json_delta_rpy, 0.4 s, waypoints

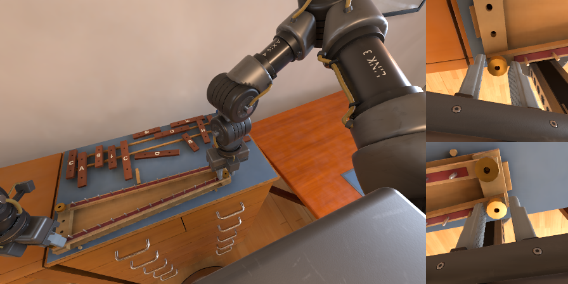R 390 -186 1010, 0 0 -100, -2 -100 0, 31. L 378 296 1011, 0 0 -100, -39 -92 0, 31. Base. Camera 122 -30 1522, 60 -25 -76, -39 -92 0

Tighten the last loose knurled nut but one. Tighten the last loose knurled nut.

{"right": {"position": {"x": 0.4, "y": 0.1, "z": 0.6}, "rotation": {"roll": 0.1, "pitch": -0.4, "yaw": 56.9}}, "left": {"position": {"x": -0.5, "y": -0.4, "z": -0.7}, "rotation": {"roll": -0.1, "pitch": -0.1, "yaw": 53.4}}}
